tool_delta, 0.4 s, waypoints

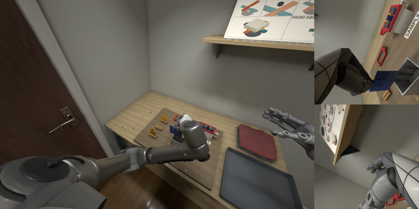R 404 272 255, -82 -12 56, 55 7 83, 104, tips 9 -10 133, 25 112 135, 7 113 135, -11 113 131. L 115 486 414, -45 78 43, -59 9 -80, 0, tips 17 -42 134, 18 -56 136, 7 -48 69, -11 -46 61. Base. Camera 1472, 0 62 79, 100 0 0

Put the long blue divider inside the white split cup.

R499501500500500500500 L526506481500500500500t501492498i501508498m500500500r500501501 B500500500
